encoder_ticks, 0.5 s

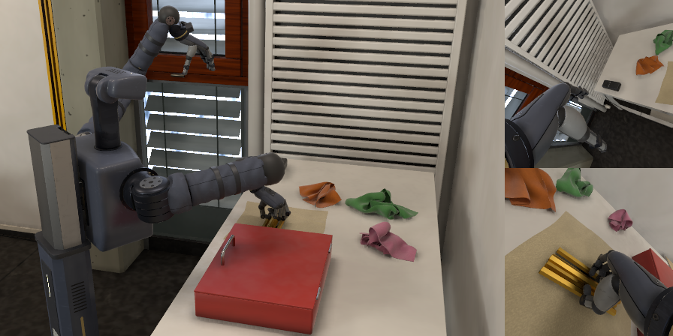R joints 99 19 -114 93 -113 91 -51, 574 -123 810, 0 0 -100, 61 -79 0, 10, tips 17 29 107, 18 65 107, 6 44 73, -10 41 63, -22 40 57. L joints 117 38 -55 72 73 -115 28, 542 281 1271, 0 0 -100, -100 0 0, 96, tips 15 12 123, 21 -106 124, 4 -106 125, -13 -107 122, -28 -104 102. Torso joints 575. Base. Camera -597 -1512 1747, 57 73 -38, 79 -61 0
3171,2267,752,3111,765,3085,1467,10,17,29,107,18,65,107,6,44,73,-10,41,63,-22,40,57,3384,2476,1422,2867,2874,742,2369,96,15,12,123,21,-106,124,4,-106,125,-13,-107,122,-28,-104,102,575,0,0,2048

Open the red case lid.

3176,2268,754,3113,769,3088,1464,10,17,29,106,18,64,107,6,43,74,-10,41,65,-21,39,60,3384,2476,1422,2867,2874,742,2370,96,15,12,123,21,-106,124,4,-106,125,-13,-107,122,-28,-104,102,575,0,0,2048
